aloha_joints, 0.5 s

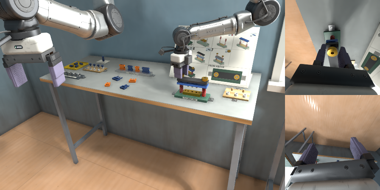R joints 29 -10 16 88 -18 -113 -17, 546 -257 1118, 0 0 -100, 0 -100 0, 94. L joints -8 30 -82 112 -4 -82 -42, 29 78 913, 0 0 -100, -81 58 0, 37. Torso joints 643. Base. Camera 968 80 1304, -87 -18 -47, -16 98 -8
[-0.148, 0.521, -1.423, 1.959, -0.070, -1.426, -0.742, 0.39, 0.507, -0.182, 0.286, 1.532, -0.319, -1.969, -0.297, 1.00, 0.643, 0.000, 0.000, 0.000]

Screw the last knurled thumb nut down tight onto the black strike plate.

[-0.446, 0.426, -1.054, 1.958, -0.192, -1.383, 0.021, 0.39, 0.507, -0.182, 0.285, 1.532, -0.319, -1.969, -0.297, 1.00, 0.643, 0.000, 0.000, 0.000]
